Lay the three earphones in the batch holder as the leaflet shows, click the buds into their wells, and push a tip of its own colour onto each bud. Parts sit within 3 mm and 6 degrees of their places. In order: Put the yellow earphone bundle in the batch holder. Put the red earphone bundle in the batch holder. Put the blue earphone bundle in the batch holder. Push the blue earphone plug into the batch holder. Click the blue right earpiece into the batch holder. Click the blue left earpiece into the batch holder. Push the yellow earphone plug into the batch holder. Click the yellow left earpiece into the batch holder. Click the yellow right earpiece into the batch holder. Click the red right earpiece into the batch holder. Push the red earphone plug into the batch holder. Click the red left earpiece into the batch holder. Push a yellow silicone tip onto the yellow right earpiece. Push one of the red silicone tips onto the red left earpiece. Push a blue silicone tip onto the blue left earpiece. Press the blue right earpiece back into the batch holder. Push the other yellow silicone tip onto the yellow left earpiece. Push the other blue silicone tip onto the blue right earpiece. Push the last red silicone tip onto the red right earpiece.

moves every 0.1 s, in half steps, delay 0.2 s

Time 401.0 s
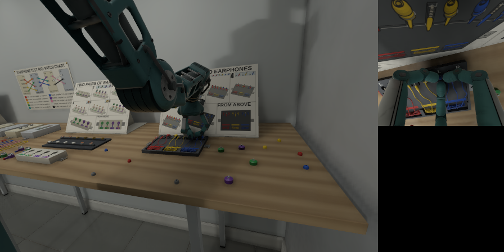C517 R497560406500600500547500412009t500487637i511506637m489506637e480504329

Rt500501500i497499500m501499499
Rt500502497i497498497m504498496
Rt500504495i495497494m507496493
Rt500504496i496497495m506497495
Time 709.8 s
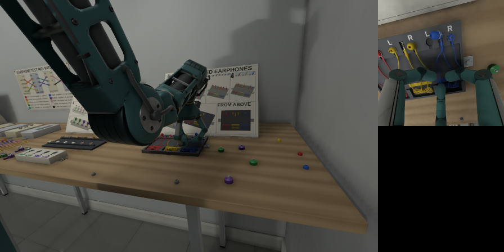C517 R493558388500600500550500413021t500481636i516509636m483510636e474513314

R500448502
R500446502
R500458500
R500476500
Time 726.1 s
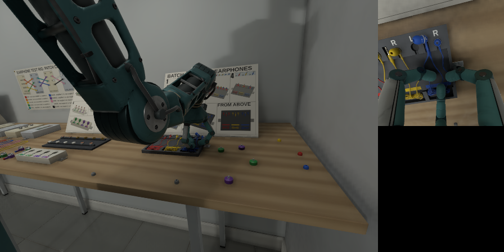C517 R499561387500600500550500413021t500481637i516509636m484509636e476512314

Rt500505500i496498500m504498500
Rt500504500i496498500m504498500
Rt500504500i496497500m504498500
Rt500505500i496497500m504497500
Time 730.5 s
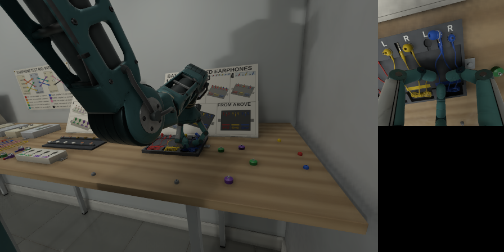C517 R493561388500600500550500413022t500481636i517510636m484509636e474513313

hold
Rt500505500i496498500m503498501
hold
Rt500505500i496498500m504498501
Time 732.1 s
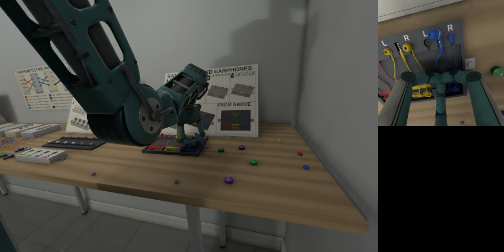C517 R493561388500600500550500413000t500494639i507504640m494504639e474513313

Rt500507495m508495494
hold
hold
R500498500t500505496i493496494m506496495
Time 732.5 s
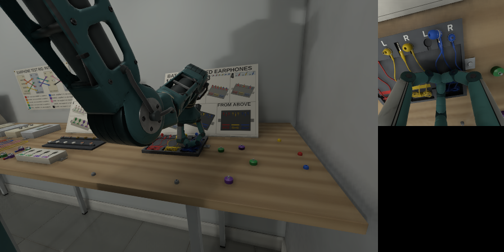C517 R493561388500600500550500413000t500494639i507504639m494504638e474513313

R500494500t500498497i500500496m499500497
R500488500t500490499i507504497m492504498
R500484500t500487500i510506498m490506499
R500486500t500490500
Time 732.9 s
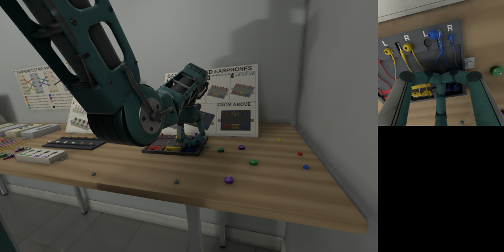C517 R493561388500600500550500413000t500492637i507504638m493504637e474513313

hold
hold
hold
R500474500
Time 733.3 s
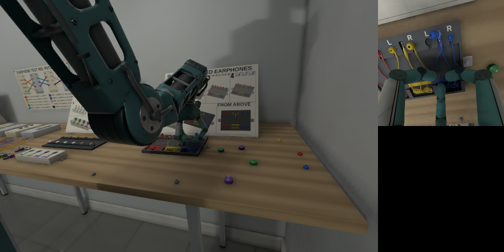C517 R493558388500600500550500413022t500481637i517510636m483510637e474513314

R500448500
R500444502
R500458500
R500476500
hold
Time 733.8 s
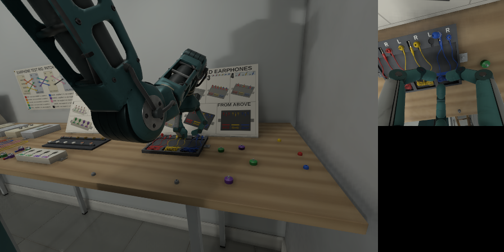C517 R493550388500600501550500413022t500480637i517510637m483510637e475512315

hold
hold
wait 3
R514522497
R527544493
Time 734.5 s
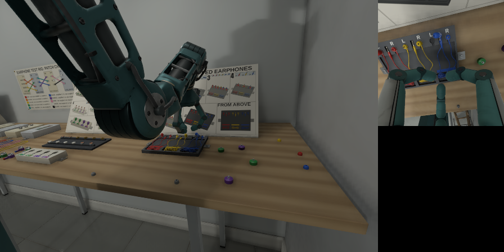C517 R493547388500600500550500413022t500480637i517510637m483510637e476512316

R527554493
R519550495
R510542498
R504530499
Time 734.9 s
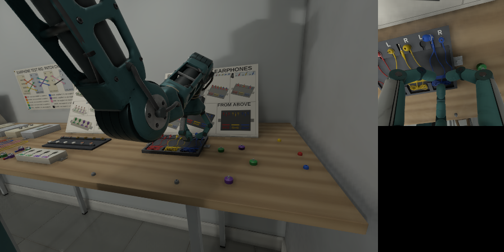C517 R498556387500600500550500413022t500480637i517510637m483510637e476512315

R500516500
hold
R500502500
hold
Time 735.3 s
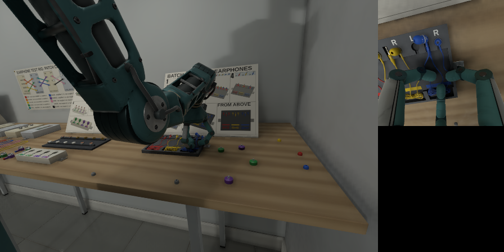C517 R498561387500600500550500413022t500480637i517510636m483510637e476512314

hold
hold
Rt500504500i498499501m502499500
Rt500506500i496498501m504497500
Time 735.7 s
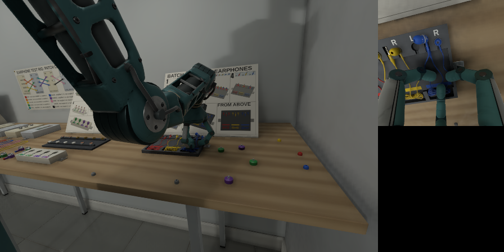C517 R498561387500600500550500413022t500480637i517510636m483510637e476512314

hold
Rt500505500i496498500m505497500
Rt500504500i496497500m505497500
Rt500504500i496497500
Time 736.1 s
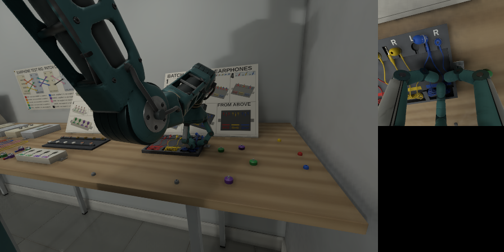C517 R498561387500600500550500413012t500487637i513507637m487507637e476512314

Rt500505500i496497500m505497500
Rt500505500i495497500m505497499
Rt500505500i495497500m505497499
Rt500505499i495497499m505497499
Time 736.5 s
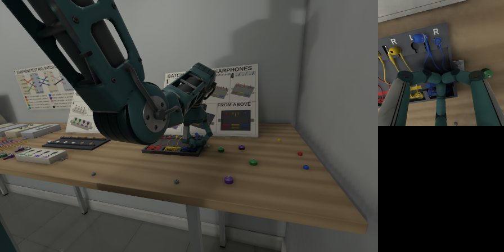C517 R498561386500600500550500413003t500492637i508505637m490506638e476512314

Rt500506499i494497499m505497499
Rt500507498i493496498m506497498
Rm507496498
hold
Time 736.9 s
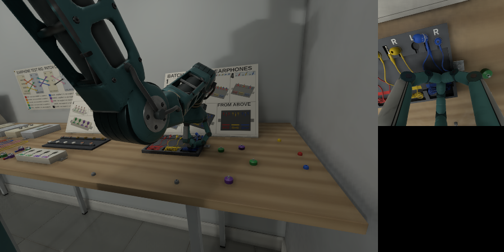C517 R498561387500600500550500413000t500493639i507504639m492504639e476512314

Rt500507495i493496494m506497495
Rt500509494i490495493m508495493
Ri490494493
Rt500508494i491495493
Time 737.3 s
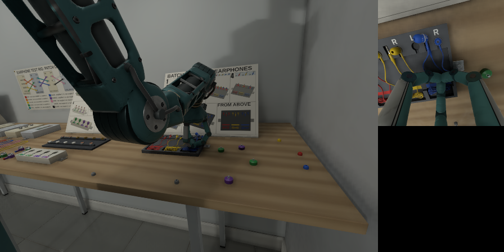C517 R498561387500600500550500413000t500494640i507504640m493504639e476512314

R500502500
R500500500t500505495i494496494m505497495
R500498500t500496496i502501496m498501496
R500490500t500489497i509505497m491505497
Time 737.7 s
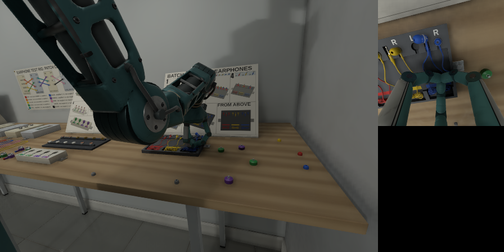C517 R498561387500600500550500413000t500494639i506504639m493504639e476512314

R500482500t500488499i510506499m490506499
R500484500t500491500i508505500
Rm496502501
hold
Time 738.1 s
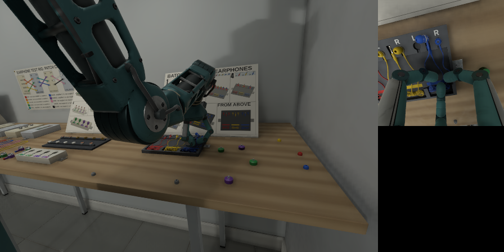C517 R498559387500600500550500413017t500483637i514508636m485508636e476512314

hold
R500472500
R500448500
R500444500
R500458500
